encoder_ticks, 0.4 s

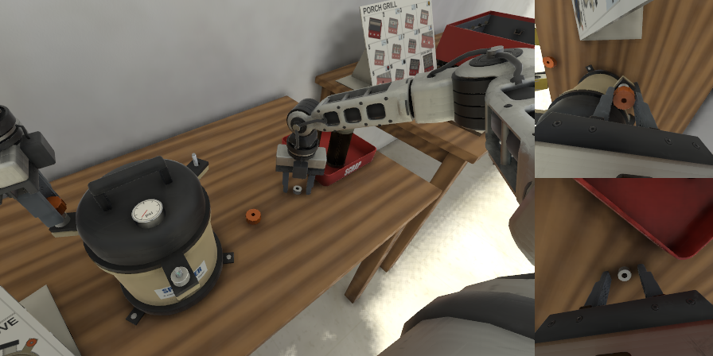R joints 83 51 -111 81 -91 63 -114, 478 -329 14, 0 0 -100, -58 -81 0, 48. L joints 106 30 -108 90 104 -81 151, 481 125 202, 0 0 -100, 100 7 0, 34. Torso joints 372. Base. Camera 111 -39 508, 62 -34 -70, -48 -88 0
2988,2633,788,2972,1018,2766,756,48,3253,2385,820,3069,3232,1132,3763,34,372,0,0,2048

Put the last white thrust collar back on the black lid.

2988,2635,788,2974,1017,2766,757,8,3252,2383,818,3069,3230,1134,3765,0,372,0,0,2048
